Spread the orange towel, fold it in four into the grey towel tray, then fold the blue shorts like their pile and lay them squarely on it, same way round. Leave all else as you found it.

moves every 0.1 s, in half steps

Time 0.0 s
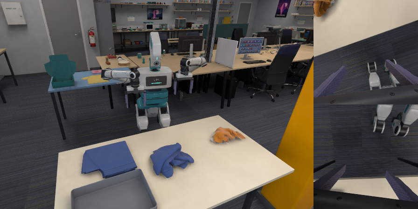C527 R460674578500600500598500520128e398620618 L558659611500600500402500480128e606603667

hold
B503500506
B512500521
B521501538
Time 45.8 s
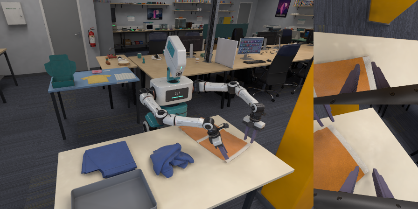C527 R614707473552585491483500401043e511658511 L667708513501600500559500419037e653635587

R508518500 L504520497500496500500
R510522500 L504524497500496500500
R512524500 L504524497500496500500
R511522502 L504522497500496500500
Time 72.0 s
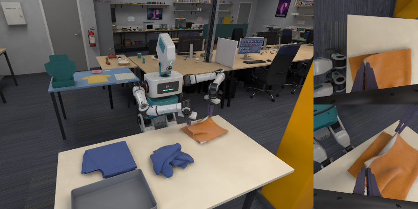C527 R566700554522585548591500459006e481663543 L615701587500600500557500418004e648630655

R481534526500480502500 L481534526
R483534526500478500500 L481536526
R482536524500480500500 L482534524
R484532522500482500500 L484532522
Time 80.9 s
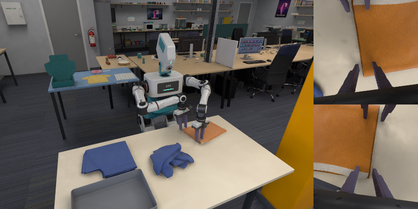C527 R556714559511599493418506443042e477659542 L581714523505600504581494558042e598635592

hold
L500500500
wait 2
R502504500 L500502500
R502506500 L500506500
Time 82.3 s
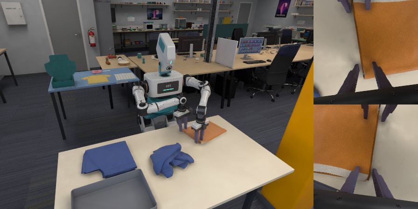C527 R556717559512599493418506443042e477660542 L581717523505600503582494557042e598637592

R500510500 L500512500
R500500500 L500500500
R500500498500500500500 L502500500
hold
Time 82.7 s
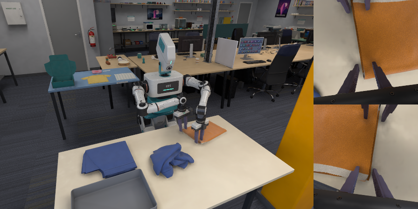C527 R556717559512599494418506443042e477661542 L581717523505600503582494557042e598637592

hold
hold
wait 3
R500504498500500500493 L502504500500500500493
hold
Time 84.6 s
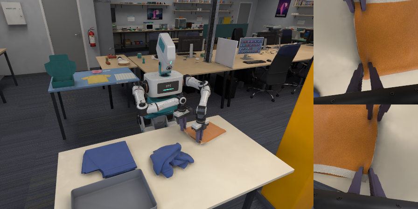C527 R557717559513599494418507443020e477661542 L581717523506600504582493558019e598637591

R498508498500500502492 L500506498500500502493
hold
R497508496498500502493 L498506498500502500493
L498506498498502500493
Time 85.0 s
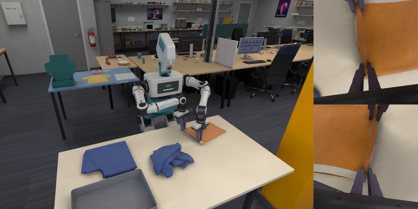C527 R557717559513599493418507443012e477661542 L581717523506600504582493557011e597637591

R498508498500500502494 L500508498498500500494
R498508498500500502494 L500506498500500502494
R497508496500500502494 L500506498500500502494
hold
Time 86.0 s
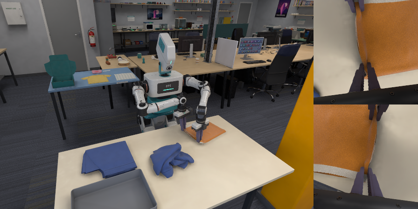C527 R557717559512599494418507443012e477661542 L581717523505600504582493557010e598637591

R502494502498500502500 L504492501498500500500
R507484505 L507482505496500501500
R512474508 L512472508496500499500
R515466511498500500500 L517466511496500499500
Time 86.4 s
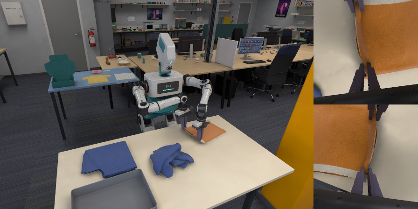C527 R558714560511599493418505443011e480659542 L582713524506600502582495557010e601633594

R517464513 L517464513496500499500
R521464514498498502500 L519464514496500499500
R522464516 L522464516496500499500
R524464518498500500500 L524464518495498497500
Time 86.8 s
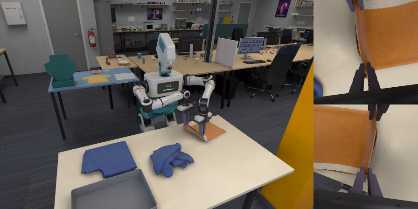C527 R562707562510599492418504442011e486654544 L586706527506600498582496557010e608626599

R526466519 L524466518493500497500
R526470519 L526470519493500497500
R526474519498500500500 L528472519496500499500
R528478519e527458513 L528478519496500499500
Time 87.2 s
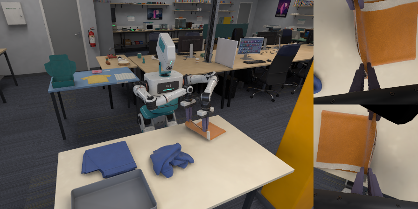C527 R568699566510599491418503443011e494649546 L592699531509599493582497557010e615621605

R529482521498500502500e528458515 L529482521493500497500
R531486522 L531486522493500495500
R531490524 L533488524493500497500
R533490524498500500500 L533492524493500497500
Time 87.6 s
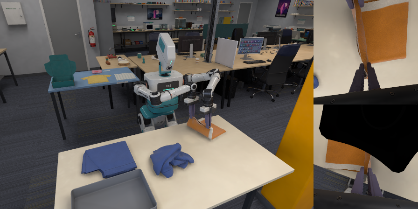C527 R575695572508599490418501443011e501643550 L599695536511599487582499557010e622617613

R533490524 L533492524491500498500
R531494522498500500500 L533494524493500497500
R528496519498500500500e525482521 L529496521493500497500
R523498514e522476520 L522498516
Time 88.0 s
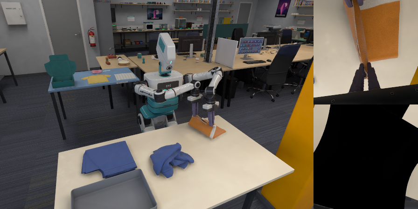C527 R581694576508599489418500443011e509639556 L606694541512598482582500557010e629616621

R517500511e511480512 L515498511498500498500
R507500507e507490507 L507500505
hold
hold
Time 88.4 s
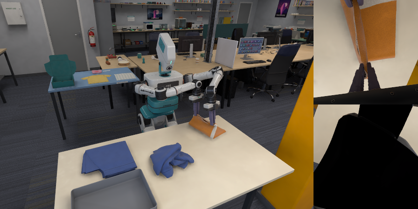C527 R584694578507599488418499443011e510637558 L609693542513597480582500557010e630615623

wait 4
L500500502
hold
L500500500
hold
hold
hold
R498500498 L498500498 B500500501
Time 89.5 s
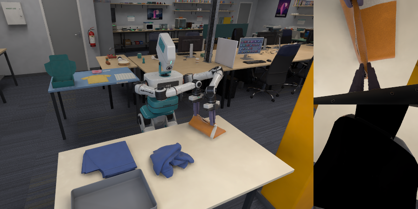C527 R584694578508599488418500443011e510637557 L609693543513597480582500557010e630615623

L495500497 B500500504
R498500498500502500500 L495500495 B500500506
R495500497 L495500495498502500500 B500500508
R493500493500502500500 L492500491 B500500511
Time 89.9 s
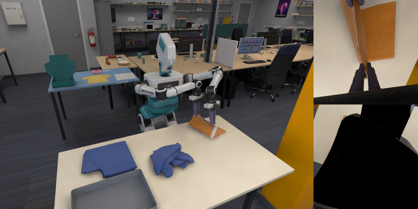C527 R585694579508599488418500442011e511637557 L609693543513597480582501558010e630615625

R492500491500502500500 L488500490500502500500 B500500513
R490500492500504500500 L485500487500504500500 B500500514
R487500488500506500500 L482500483500506500500 B500500516
R485500485500506500500 L478500480500506500500e481494479 B500500518
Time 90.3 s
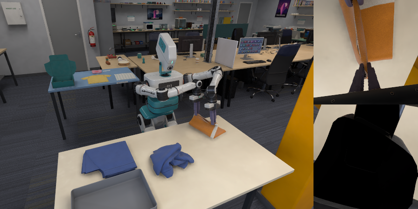C527 R586694580508599488419500441011e513637555 L611694545514597480581501559010e629616627

R482500483500506502500 L475500479500506500500 B500500519
R482500483500506500500 L473498477500506500500 B500500520
R482500481500508500500 L472500475498508500500 B500500521
R480500480500508500500 L470500471498508500500 B500500522
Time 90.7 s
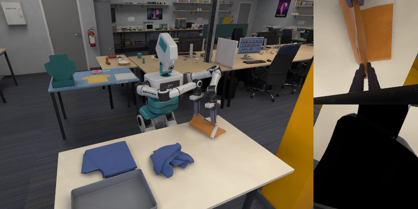C527 R586694580508599488420500440011e516637552 L612693546514597481580500560010e627615629

R479500478500508500500 L470500471500508500500 B500500523
R477500478500508500500 L467500470500508500500 B500500523
R477500478500508502500 L467500470500508500500 B500500523
R477500478500510502500 L465500468500510500500 B500500523
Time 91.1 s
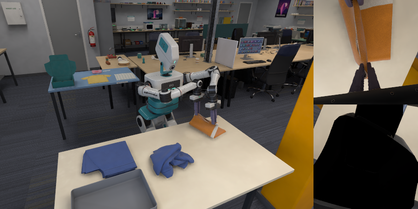C527 R587694581508599488420500440011e518637548 L612693546514597481580500560010e624617630

R477500478500510500500 L465500468498510500500 B500500523
R477500476500508500500 L467500470498508500500 B500500522
R477500476500508500500 L467500470500508500500 B500500521
R477500478500510500500 L467500470500508500500 B500500520
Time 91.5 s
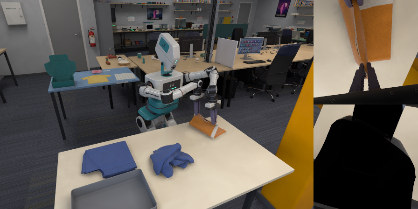C527 R586694580508599488420500440011e520638545 L612693546514597480580501560010e621618631

R480500480500510500500 L467500470500508498500 B500500519
R480500480500508502500 L470500471498508498500 B500500518
R480500482500506502500 L472500473498508500500 B500500517
R482500483500506500500 L475500477500508500500 B500500515
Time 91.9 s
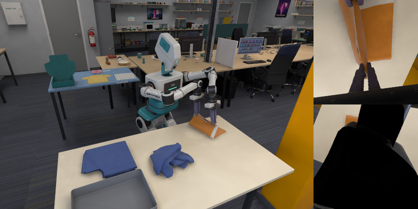C527 R586694580508599489420499441011e522638542 L612694545515597480580500560010e617619632

R484500483500506500500 L475500479500506500500 B500500512
R484500483500506500500 L478498480500506500500 B500500510
R487500486500506500500 L480500482 B500500508
R490500490 L485500485500504500500 B500500506
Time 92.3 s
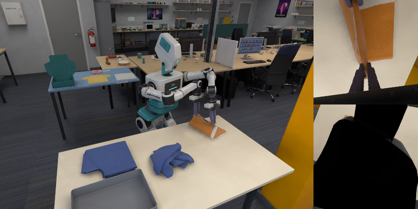C527 R585694579508599488419500442011e522638540 L610693544514597480581500558010e614621631

R493500493500504500500 L487500488 B500500504
R493500493 L490500492498502500500
R495500495 L493500493
R497500496 L495500495500502500500
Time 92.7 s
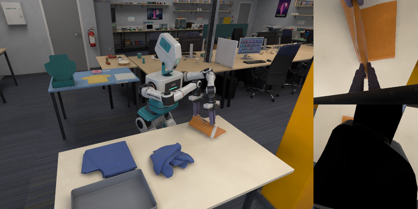C527 R584694578508599488418500443011e522638538 L609693543514597479582501558010e613621630

R498500498500502500500
R498500498 L498500498
hold
hold
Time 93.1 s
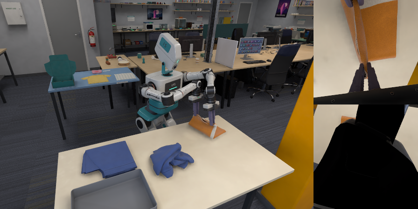C527 R584694578508599488418500443011e521638538 L608693542513597480582501557010e612621629

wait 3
R505502503 L505502503
R512504508 L512504508
R519508512 L519508512
R524512516 L524512516
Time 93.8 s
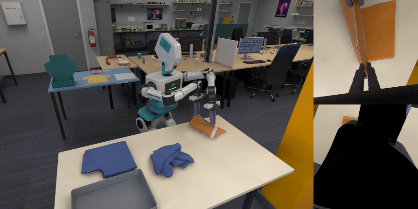C527 R586695579508599488418500443011e523638540 L610694544514597480582500557010e614622631

R526514519 L526516519
R529516521 L529518521
R531520522 L529520523
R531520522 L529520521
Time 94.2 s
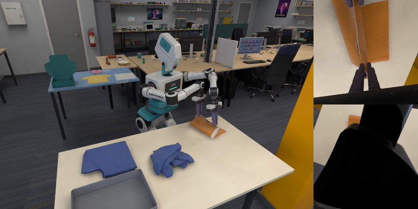C527 R592698584507599488418499443011e529640544 L616698548513597480582501557010e619623635

R529520521502498498500 L528520519502498500500
R526524519 L528522519
R524526516500500502500 L526526517501500504500
R524526518499500504500 L524526518497500507500
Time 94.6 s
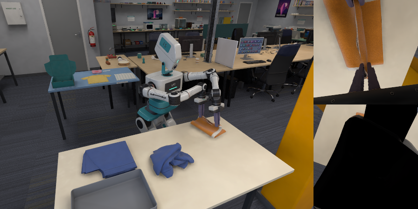C527 R598704588507599489418499443011e535642549 L622703552513597481582501557010e623625639

R524528518497500505500 L522528516496500509500
R521528514497500505500 L522530516498500509500
R519528512499500504500 L519528512498500509500
R515526511498500502500 L515524511497500507500
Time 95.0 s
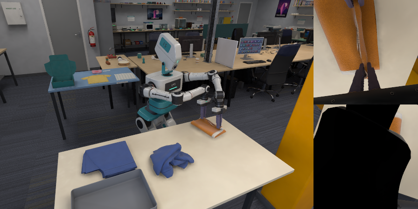C527 R603710591503599487418495443011e540645556 L627710556506597478582508557010e628630644

R510520508498500502500 L510518508499500504500
R507512505 L509512506498500502500
R504506501
hold
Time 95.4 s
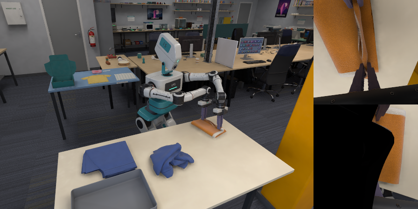C527 R605713592501599487418493443011e542646558 L629713557504597477582510557010e630632646

L500502500
hold
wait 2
R505500503498498500510 L505500503500500502510
R509498506498498500524 L509498506500500502526
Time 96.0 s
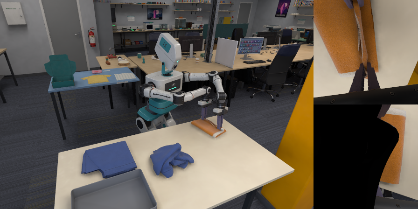C527 R605713593501599486419493442011e543646559 L630713557503597477582511557010e630632646

R510496508 L512498508
R509496506500500500534 L509496506502498500530
R507494507 L507492505
R507492505500500500522 L507490505500500500510
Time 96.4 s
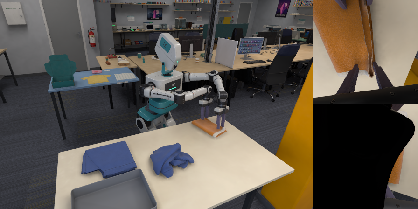C527 R607712594501599486419493442055e544646562 L632711559503597478581510557055e631632647

R507490505 L507490505
R507490505 L507490503
hold
L502498502
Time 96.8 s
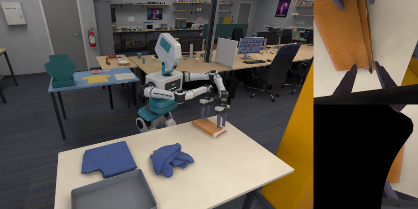C527 R608710595501599486419493442056e545645563 L633710559503597478581511557056e631631648

hold
L500500500
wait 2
L498502500
R500504500 L498506500
R500508498500500502500 L498508500502500500500
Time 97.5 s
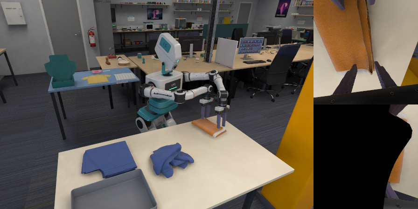C527 R608710595501599486419493442056e545645563 L632710559503597478581511557056e631631648

R499510496 L496510501504500501500
R500512498 L496512499
R499514496500502502500 L496514499504502499500
R499512496 L496514501504502499500
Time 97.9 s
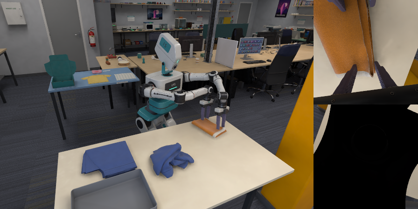C527 R608713594500599486419492443056e545646563 L632712559503598480581510557056e631632646

R500510498 L496512501
R500508498 L498508500502500502500
R500506498 L498506498
hold
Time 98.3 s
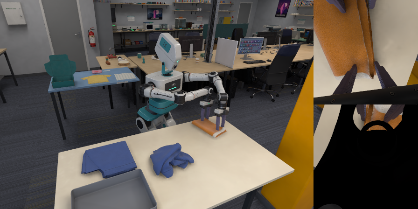C527 R608715594499599486418491443056e545647563 L631715559502598482582509557056e630634645

L498502500
hold
hold
hold
R500504500502500502500 L500504500
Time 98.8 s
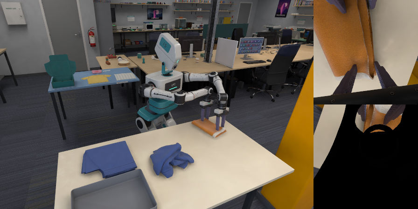C527 R608715594499599486418491443056e545647563 L631715559502598482582509557056e630634645

R500508500 L500506500
R500510500 L500508500
R500510500 L500510500
R500510500 L500512500
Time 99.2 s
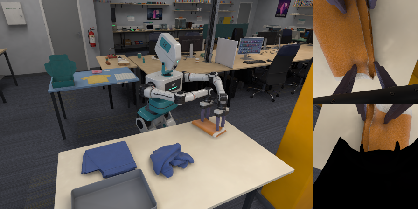C527 R608716594498599487418491443056e545648563 L631716559502598482582509557056e630634645

R500512500 L500514500
R500500500500500500500 L500502500500500500500
hold
R500504500
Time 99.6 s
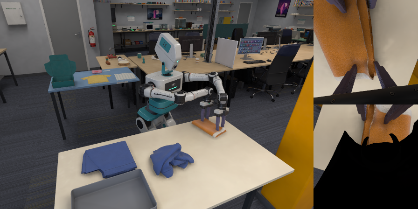C527 R608716594498599486418491443056e545648564 L631715559502598481582509557056e630634645

hold
hold
hold
L500504500502500500500
hold
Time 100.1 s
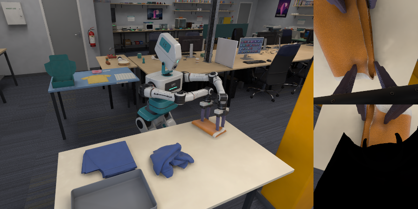C527 R608716594498599486418491443056e545648564 L631716559502598482582509557056e630634645

R500506500502500500493 L500506500502500500490
L500506500500500500490
L500506500500500500490
hold
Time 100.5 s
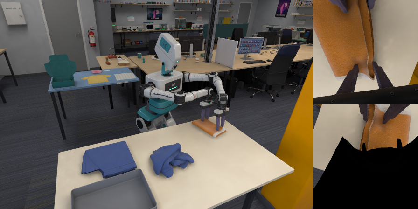C527 R608716594498599487418491443049e545648563 L631716559502598482582509557046e630634645

R500506500 L502506502502500500503
hold
R500508500502500500490 L502506502502500500494
R500508500500500500490 L500506500502500500490
R502508502 L500508500502500498490
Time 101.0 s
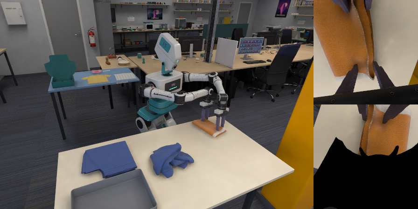C527 R608716594498599486418490443039e545648563 L631716559502598482582509557049e630634645

L500506500500500498490
L502506502
hold
R502508502502500498493 L502506502502500500493
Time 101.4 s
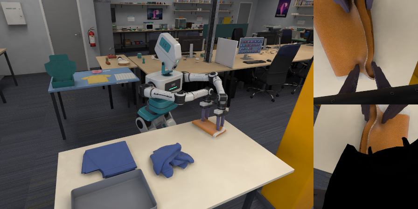C527 R608716594498599486418490443039e545648564 L630716559502598481582509557040e630634645

R502506502
R502506502502500500492 L504508501502500500493
R502508502
R502508502502500498493 L502508502502500500490
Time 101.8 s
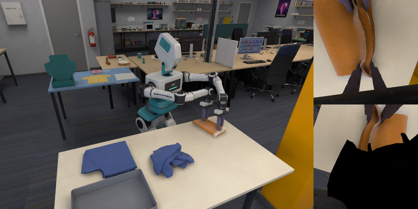C527 R608716594498599486418490443026e545648564 L631716559502598482582509557027e630634645

L503506504502500500490
R502508502502500500490 L503508504502500500492
R502508502502500500490
R502508502502500500493 L502508502502500500492
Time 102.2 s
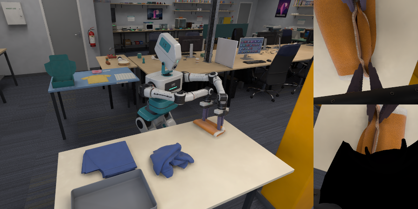C527 R608716594498599486418490443013e545648564 L631715559502598482582509557017e630634645

R500508502502500500493
R500508502502500500495 L502508502502500498492
R502508502502500498495 L502506502500500498492
R502508502502500498495 L505508503500500500493
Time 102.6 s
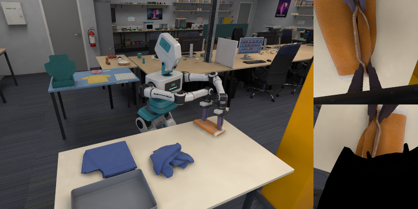C527 R608716594498599487418491443010e545648563 L630715559502598482582509557014e630634645

L505508503
R500506502
hold
R502508502
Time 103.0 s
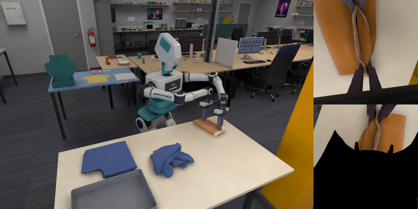C527 R608716594499599487418491443010e545648563 L631715559502598481582510557014e630634645

hold
hold
R505502505500500500521 L502506502
R509494506500500500537 L502504502
R512492508 L502502502
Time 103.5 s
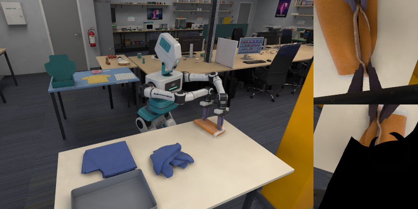C527 R609715594498599487418491443010e546647564 L631715559502598482582509557014e630634645

R511490506502500502540
R511488506502500502540 L502502502
R513490503502500500523
R509494502500500500500
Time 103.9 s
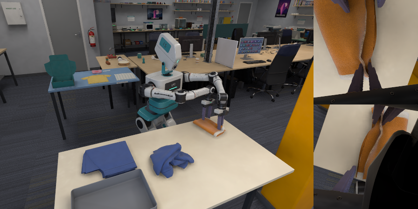C527 R611713595498599488418491443062e547646567 L631715559502598482582509557014e630634645

hold
hold
hold
hold
R499502496 L500504498 B500500502
